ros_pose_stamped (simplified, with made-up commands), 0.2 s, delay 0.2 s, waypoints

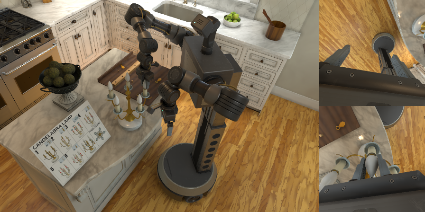R 384 -77 306, 0 -1 -100, -58 82 0, 30. L 360 360 441, 0 0 -100, 0 -100 0, 110. Base. Camera 582 1066 1341, -17 -67 -73, -98 21 4
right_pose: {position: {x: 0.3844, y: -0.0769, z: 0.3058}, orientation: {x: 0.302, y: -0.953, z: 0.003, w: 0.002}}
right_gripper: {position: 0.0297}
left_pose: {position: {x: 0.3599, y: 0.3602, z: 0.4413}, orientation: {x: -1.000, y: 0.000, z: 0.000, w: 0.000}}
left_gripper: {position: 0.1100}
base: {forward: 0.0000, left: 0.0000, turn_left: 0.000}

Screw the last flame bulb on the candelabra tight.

right_pose: {position: {x: 0.3845, y: -0.0758, z: 0.3058}, orientation: {x: 0.307, y: -0.952, z: 0.003, w: 0.002}}
right_gripper: {position: 0.0407}
left_pose: {position: {x: 0.3596, y: 0.3604, z: 0.4407}, orientation: {x: -1.000, y: 0.000, z: 0.000, w: 0.000}}
